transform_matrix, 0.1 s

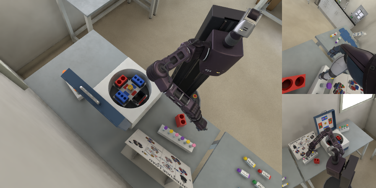R 444 -43 944, 0 0 -100, 31 95 1, 64, tips 12 1 105, 20 77 106, 5 78 106, -8 33 56, -18 32 50. Base. Camera 747 -423 1932, -39 2 -92, -18 98 10
matrix: -0.951 0.310 0.002 0.444 0.310 0.951 0.005 -0.043 -0.001 0.005 -1.000 0.944; gripper: 0.064; thumb: 0.012 0.001 0.105; index: 0.020 0.077 0.106; middle: 0.005 0.078 0.106; ring: -0.008 0.033 0.056; little: -0.018 0.032 0.050
base: 0.000 0.000 0.000

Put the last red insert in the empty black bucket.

matrix: -0.992 0.123 0.000 0.430 0.123 0.992 0.006 -0.056 0.000 0.006 -1.000 0.925; index: 0.020 0.078 0.106; ring: -0.008 0.033 0.055; little: -0.017 0.032 0.049
